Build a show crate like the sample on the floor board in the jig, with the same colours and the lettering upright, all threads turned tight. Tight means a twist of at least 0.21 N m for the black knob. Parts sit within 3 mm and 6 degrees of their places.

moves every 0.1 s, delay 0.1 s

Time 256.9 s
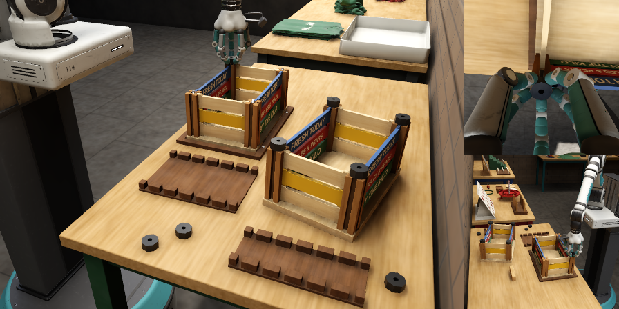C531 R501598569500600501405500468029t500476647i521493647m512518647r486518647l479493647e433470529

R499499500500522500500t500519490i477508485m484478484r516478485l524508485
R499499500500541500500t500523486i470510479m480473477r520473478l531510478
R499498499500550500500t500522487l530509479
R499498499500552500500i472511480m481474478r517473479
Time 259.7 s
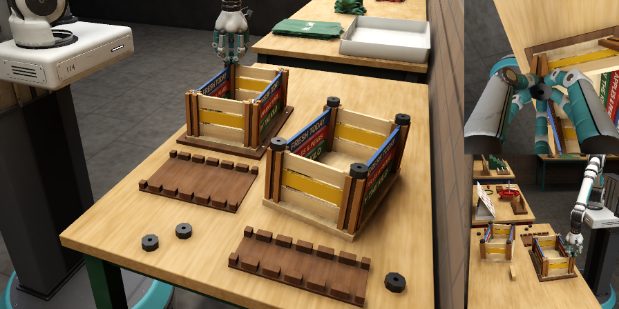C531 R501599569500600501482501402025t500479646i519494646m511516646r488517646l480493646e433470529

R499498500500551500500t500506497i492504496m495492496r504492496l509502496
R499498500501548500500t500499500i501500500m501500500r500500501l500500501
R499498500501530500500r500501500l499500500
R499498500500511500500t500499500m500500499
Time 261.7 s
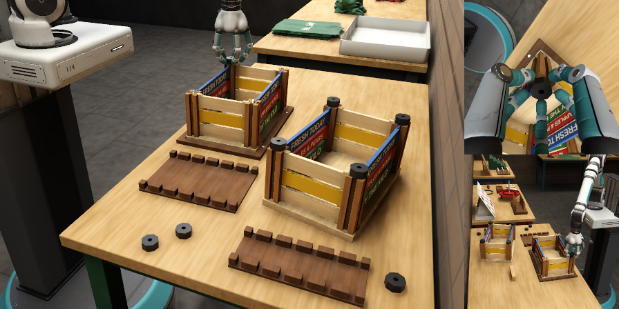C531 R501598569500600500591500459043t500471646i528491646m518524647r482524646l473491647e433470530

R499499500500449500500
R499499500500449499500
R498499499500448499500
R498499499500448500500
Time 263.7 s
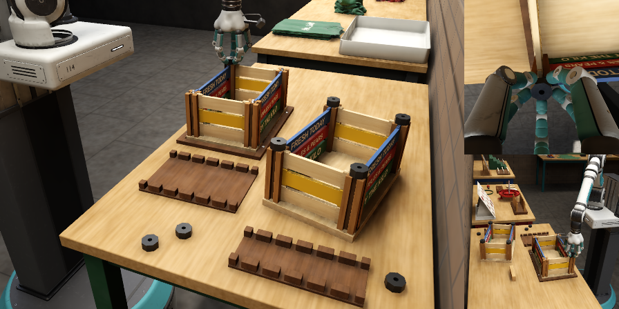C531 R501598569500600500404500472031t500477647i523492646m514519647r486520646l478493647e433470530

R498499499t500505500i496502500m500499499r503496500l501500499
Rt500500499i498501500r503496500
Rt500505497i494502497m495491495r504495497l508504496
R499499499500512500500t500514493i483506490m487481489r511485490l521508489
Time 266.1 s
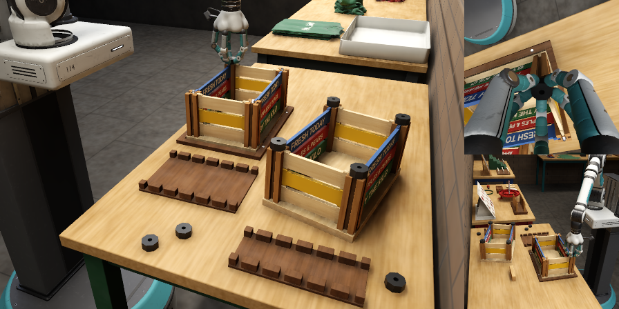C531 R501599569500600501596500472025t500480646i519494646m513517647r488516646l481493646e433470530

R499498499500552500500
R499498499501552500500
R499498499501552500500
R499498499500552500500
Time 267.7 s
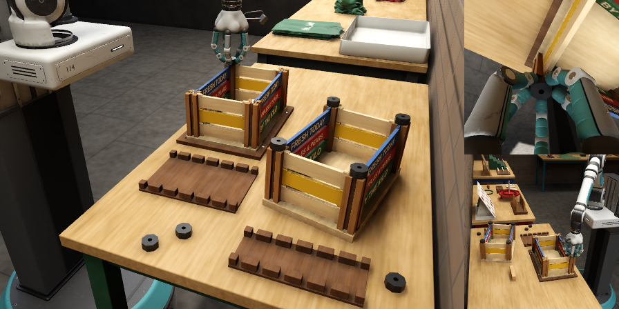C531 R501598569500600500425500434038t500473646i525492646m516523646r484522646l474491646e433470530

R498499500500484500500t500496500l496499500
R499499500500464500500t500499501r499501501l499500501
R499499500500453499500
R499499499500450499500
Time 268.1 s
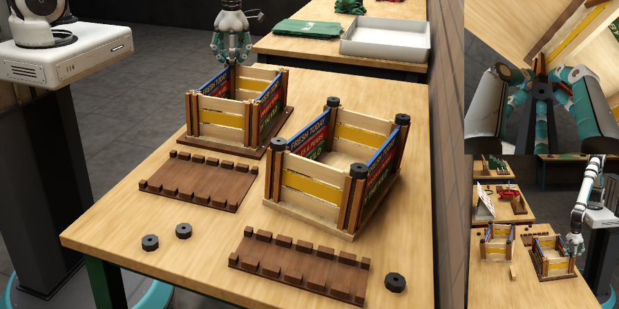C531 R501598569501600500461500408043t500470647i527491646m517524647r482524646l472490647e433470530

R498499499500449500500
R499499499500449500500
R499499499500449500500
R499499499500449500500
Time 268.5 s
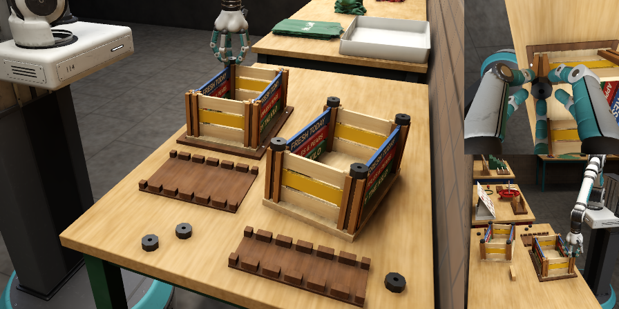C531 R501598569500600501545500411043t500471647i527491646m517524647r483524647l472491647e433470529

R499499500500449499500
R499499500500449499500
R498499499500449500500
R499499499499449500500
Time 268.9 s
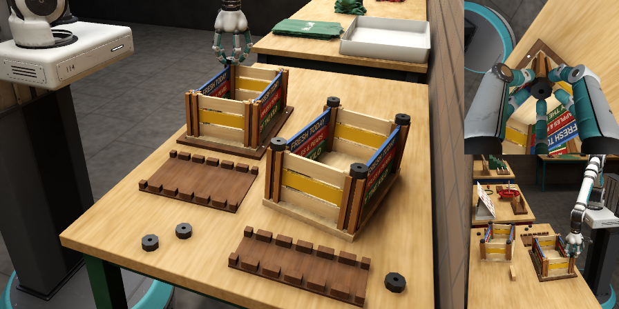C531 R501598569500600501591500459043t500471647i527491646m517524647r483524647l472491647e433470529

R499499499499449499500
R499499500500449500500
R499498500500450500500
R499499499500450500500
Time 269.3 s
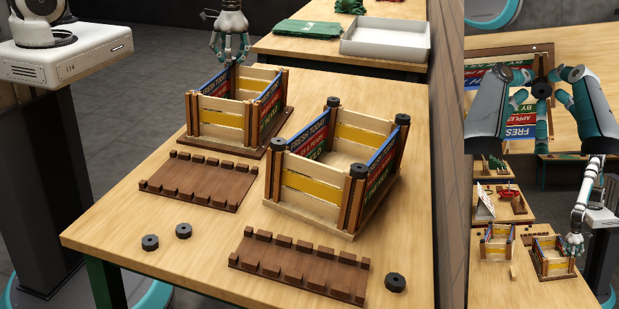C531 R501598569500600500594499534043t500471647i527491646m517524647r483524647l472491647e433470529

R498499499500449500500
R499499499500449499500
R499499500500449499500
R499499500499449500500
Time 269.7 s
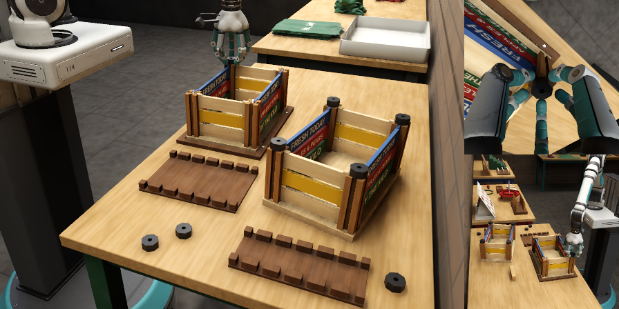C531 R501598569501600501544499590043t500471647i527491646m517524647r483524647l472491647e433470529

R499499500499449500500
R498499499500449499500
R498499499500449499500
R499498499500449500500
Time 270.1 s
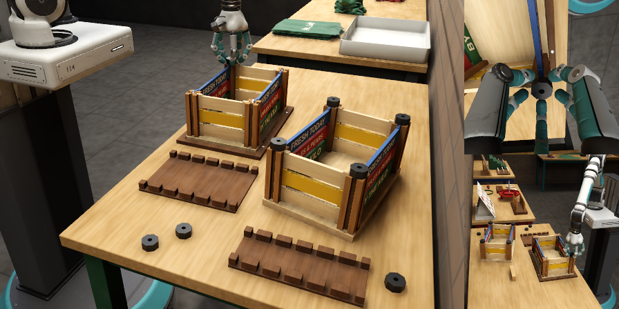C531 R501598569501600500459500591043t500471647i527491646m517524647r483524647l472491647e433470529

R499499500500449500500
R499499499500450500500t500504500i497501500m498497500r502497500l504502500
R499499499500450499500t500506500i495501500m497496500r503496500l505502500
R499499499500449499500m497496500r503496500l506502500
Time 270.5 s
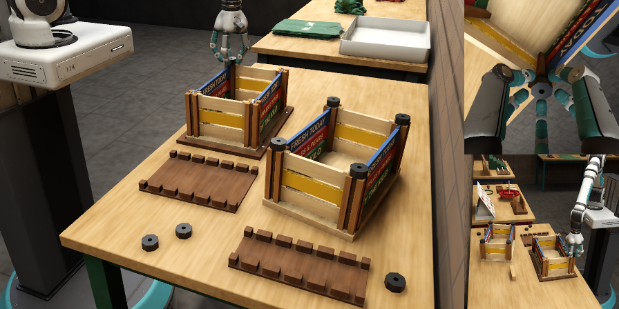C531 R501598569500600501411500546038t500474647i526492647m516522647r484522647l475492647e433470529

R498499500499449499500t500506500i495501500m497495500r503496500l506502500
R499499500499457500500t500506500i495502500m497495500r503496500l506502500
R499499499500477500500t500506500i495502500m497495500r503496500l506502500
Rt500500499i499500500m499499499r503496500l501501499
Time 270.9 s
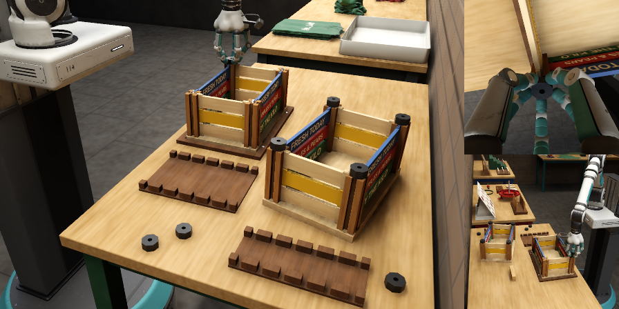C531 R502598569501600500401501489028t500479648i521494647m514519648r486518647l479492648e433470530

R498499499t500507496i490502495m493490494r507492495l512505494
R498499499500500500500t500516490i479506487m486481486r514482486l523509485
Rt500521488i474508483m483477483r516479482l528511481
Rt500518490i477507485m485480485r515481485l525511483
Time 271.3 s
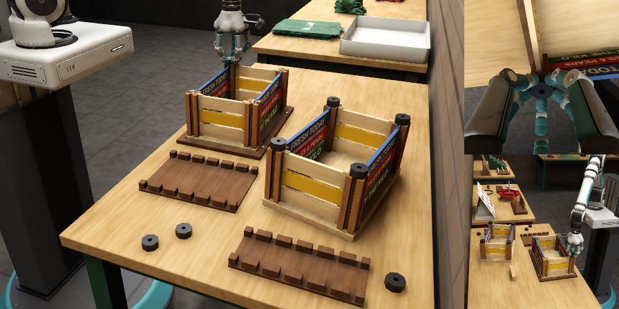C531 R501598569500600500401500489025t500480646i520494646m513517646r488516646l481492647e433470530

R499498499500508500500t500521488i473508482m482477482r517478482l529512480
R499498499500529500500t500523486i470509480m481475479r519475479l531513477
R498498499500546500500m480475479r518475479
R498498499500552500500i471508480
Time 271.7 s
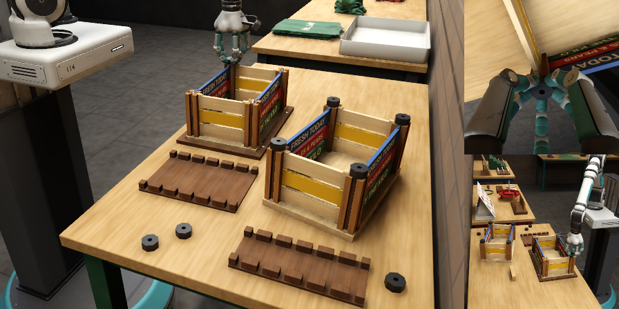C531 R501599569500600500407500537025t500481646i519494646m513517646r488517646l481493647e433470530

R498498500501553500500
R498498500501553500500
R499498500500553500500
R499498500500553500500
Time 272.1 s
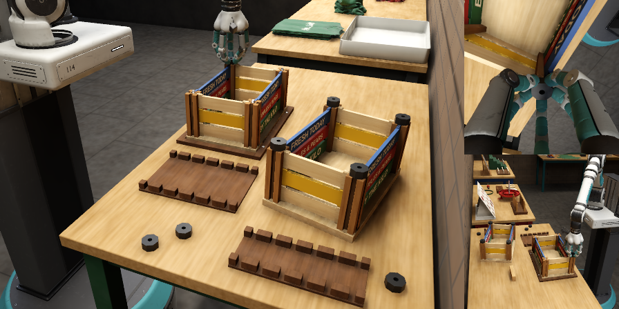C531 R501599569500600500453500588025t500481646i520494646m513517646r488517646l481493647e433470530

R499497500501553500500
R499497500501553500500
R499498500500553500500
R499497500500553500500
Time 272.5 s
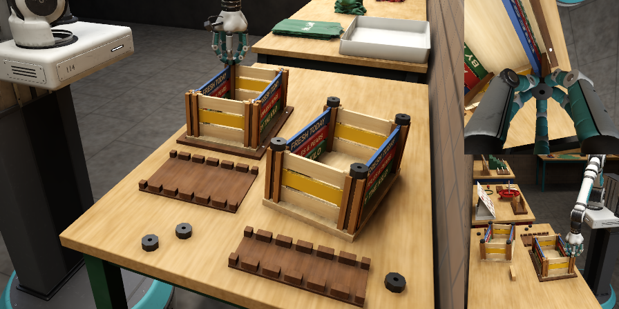C531 R501599569500600500530500595025t500481646i520494646m513517646r488517646l481493647e433470530

R499497500501554500500
R499497500501554500500
R499497500501553500500t500522487i470507480m479476479
R499497500500553500500
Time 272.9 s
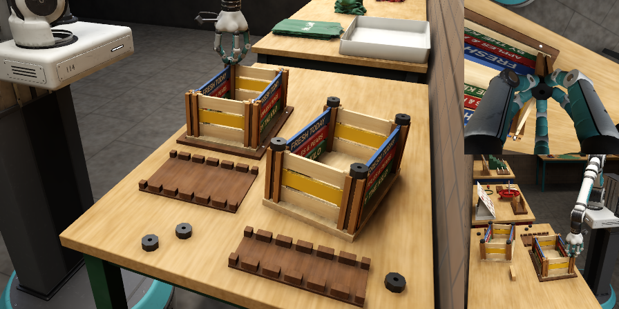C531 R501599569500600500590500544025t500481646i520494646m513517646r488517646l481493647e433470530

R500497500500553500500
R500497500501553500500
R499497499501553500500
R499497499500553500500
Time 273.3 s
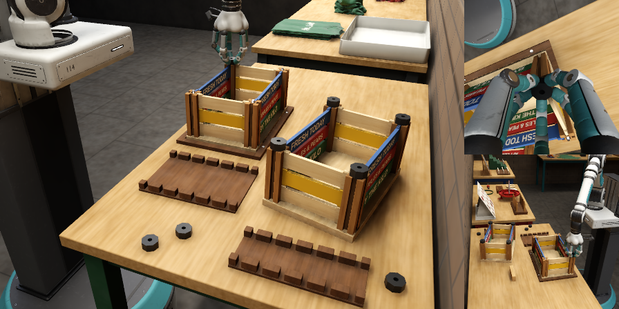C531 R501599569500600501594500466025t500481646i520494646m513517646r488517646l481493647e433470530

R499497499500553500500
R499497499500553499500
R499497499500554499500m477477479r516473479
R499497499501554500500
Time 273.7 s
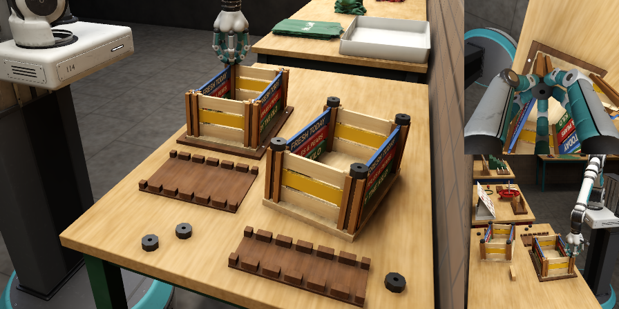C531 R501599570501600500541500409025t500481646i519492646m516515646r491518646l481495646e433470530

R499497499501545500500i471511479m474479478r513472479l531508478
R500497499500525500500i471513479m472480478l531505479
Ri472514479m470481478r510470479l531503479
Rt501522486i472515479m469482478r509469479l531501479
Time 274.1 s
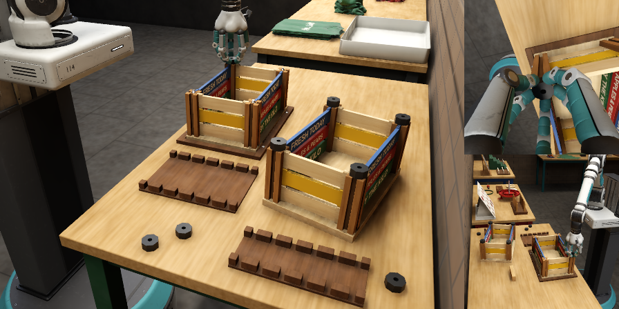C531 R501599570500600500502500400026t500480646i519490646m519514646r493519646l482497646e433470530

hold
Rt501514493i482509489m480486487r509482489l520502489
Rt500502499i496502499m496498499r501496499l504501499
Rt500499500i500499500m501500500r500501500l499500500
Rm500501500
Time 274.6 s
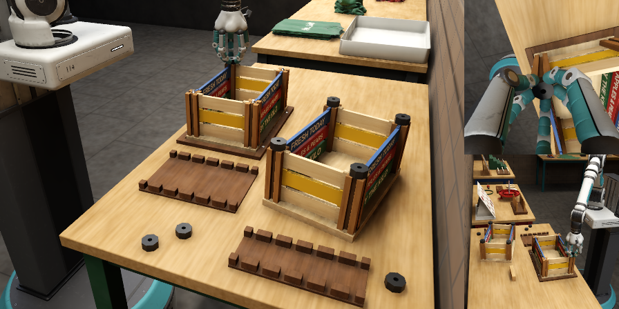C531 R501598570500600501502501400028t500479647i520489647m519514647r493520646l481497647e433470530

Rt500500499i501500499r499500499l500500499
Rt500500499m500501499r500500499
Rt500497499i504500500m502503500r498503499l498499499
Rt500493499i508500500m502508500r493505500l493496498
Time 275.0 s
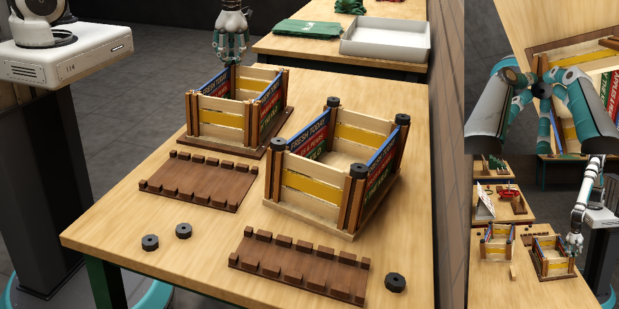C531 R501598569500600500500500400031t500477647i521489646m520515646r492521646l478496647e433470529

Rt500491499i508500500m500509500r491505500l491494498
Rt500494500i506501500m498507500r492503501l492494500
Rt500498501m498504500r495501501l496497501
Rm499502500l500499501
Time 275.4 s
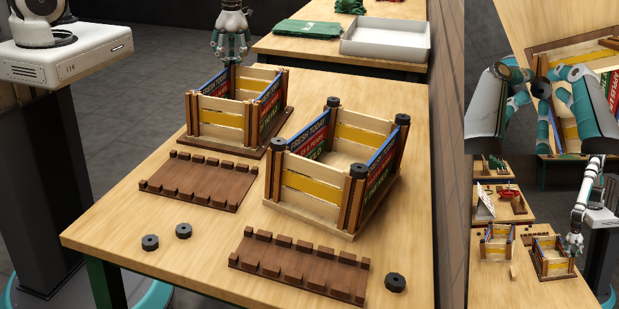C531 R502598569500600500500500400045t500469646i528489646m519523646r484526646l470491646e433470529

Rr499499500
hold
hold
R498491499m499501500
R498483498
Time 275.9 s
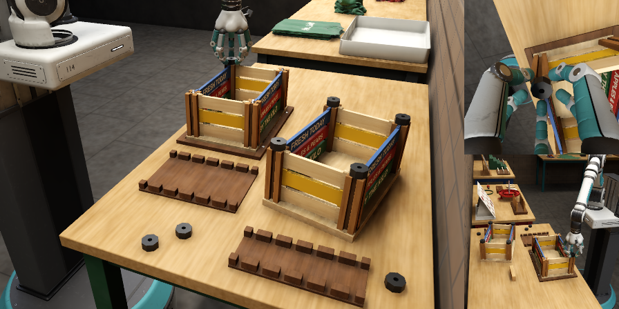C531 R501596569500600500501500400046t500469647i529490646m518525646r482525646l471491646e432470529

R496480489500498500500
R494482477500496500500
R491487463500494500500
R488494452500492500500
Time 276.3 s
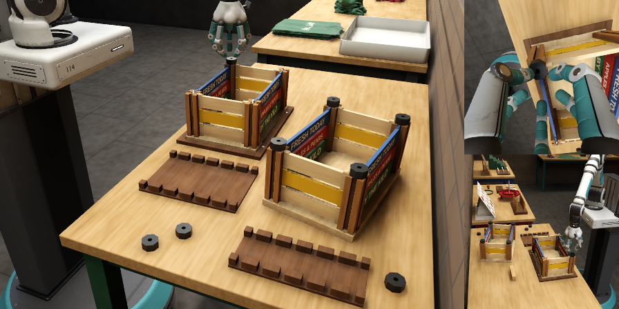C531 R499590560500600501506501400046t500469647i529490646m518525646r482525646l471491646e427465523

R486497447500492500500
R487498447500492500500
R487499448499492500500
R487499448499492500500
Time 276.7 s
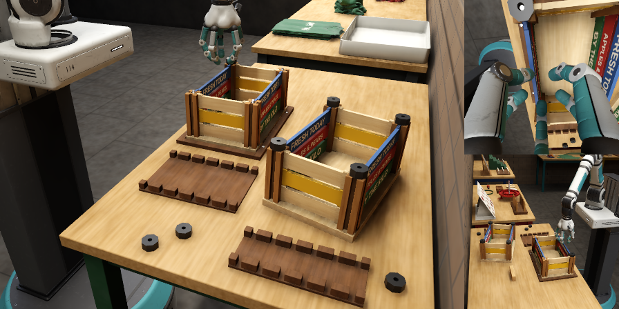C531 R494589537501600501519501402046t500469647i529490646m518525646r482525646l471491646e420460513

R486499448499492500500
R487499447499492500500
R487499447499492500500
R487499448499492500500
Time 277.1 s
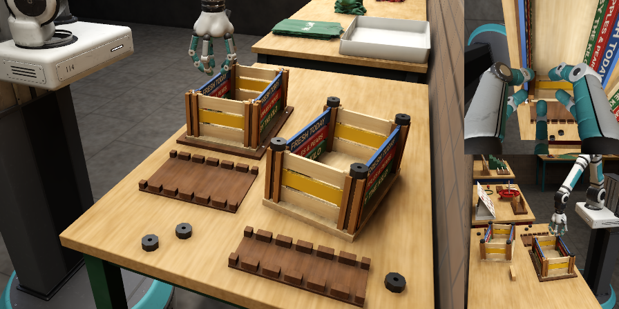C531 R489589514501600501531501405046t500469647i529490646m518525646r482525646l471491646e414457506

R486499448499492500500
R487499447500492500500
R487499447500492500500
R487500448499492500500
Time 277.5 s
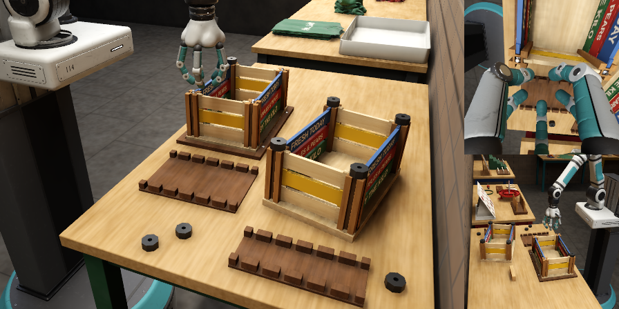C531 R484589491501600502542501409046t500469647i529490646m518525646r482525646l471491646e410456500

R487499448499492500500
R487499447499492500500
R488499447499492500500
R488499447499492500500
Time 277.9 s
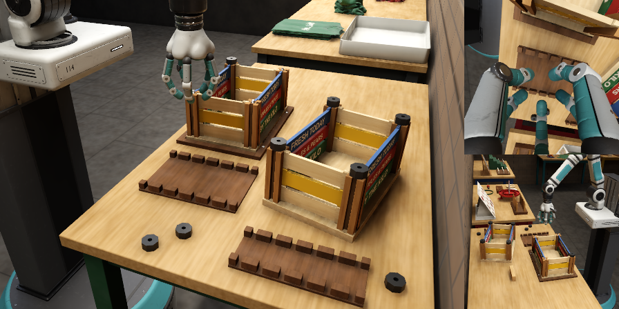C531 R478589468501600501553501415046t500469647i529490646m518525646r482525646l471491646e409456494

R487499447499492501500
R487499448499492501500
R487499448499492500500
R487500447499492500500
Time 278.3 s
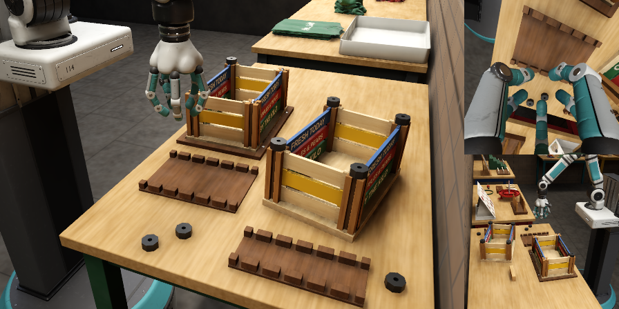C531 R473589445500600501563501422046t500469647i529490646m518525646r482525646l471491646e411458487

R488501447499492500500
R488503448499492500500
R487507449499492500500
R487512450499492500500
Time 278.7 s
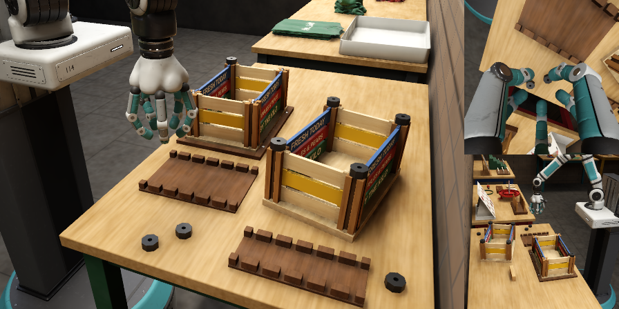C531 R467592419500600501573501432046t500469647i529490646m518525646r482525646l471491646e414461476

R489520453499492500500
R490528458499492500500
R491537466499492500500
R493544474499492500500
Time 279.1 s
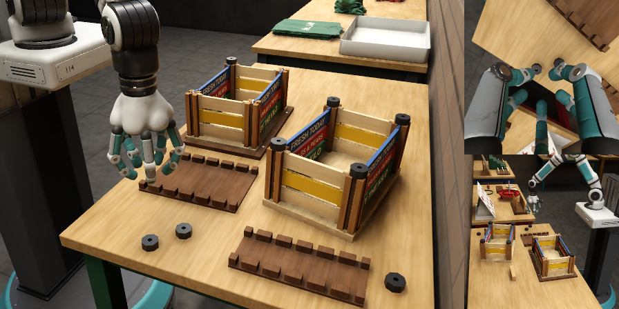C531 R464603403500600501580501440046t500469647i529490646m518525646r482525646l471491646e419470461

R496546483499492500500
R497544491499493500500
R498533497499495500500
R499520500
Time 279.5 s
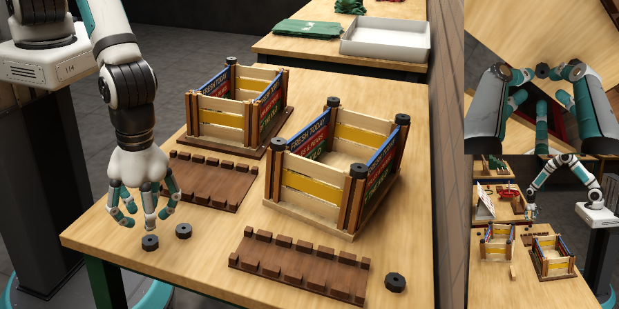C531 R462622398499600501586501449046t500469647i529490646m518525646r482525646l471491646e424481451

R500509501499499499500
R500502501
hold
hold
hold
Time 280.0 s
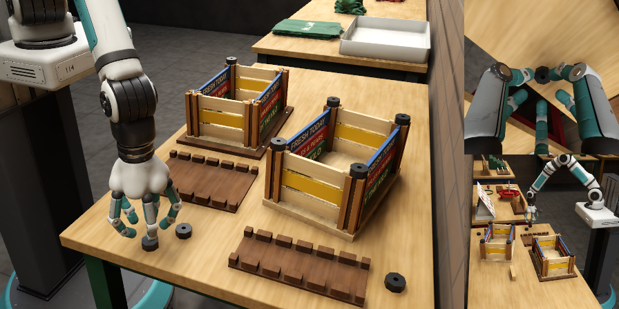C531 R463624398500600500586500450046t500469647i529490646m518525646r482525646l471491646e425482450

hold
R500499501
R501499502
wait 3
R499507500
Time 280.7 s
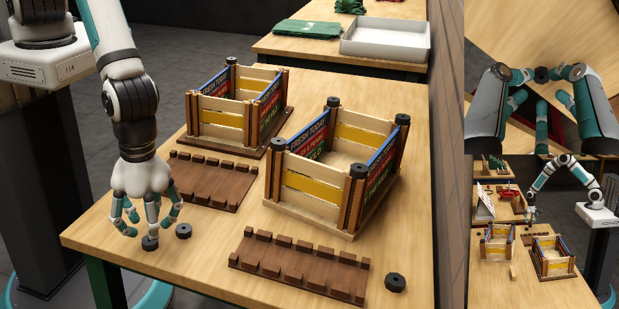C531 R463624398500600500586500450046t500469647i529490646m518525646r482525646l471491646e425482450

R499515500
R499518501
R499518501t500502500i499501500m500499500r501499500l501500500
R499515501t500505500i496502500m498496500r503496500l504501500
